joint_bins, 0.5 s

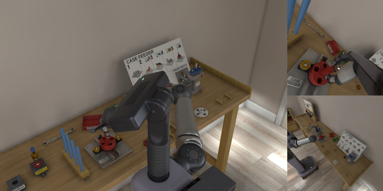R joints 115 41 69 115 -112 -79 94, 505 -78 118, 0 0 -100, 96 -29 0, 33, tips 12 16 104, 20 62 105, 6 62 105, -8 34 54. Torso joints 721. Base. Camera -403 395 1079, 63 -49 -60, -63 -78 -3

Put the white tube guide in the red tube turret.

148 138 134 126 149 113 119 105 128 128 128 128 128 128 128 128 128 128 128 128 128 128 128 128
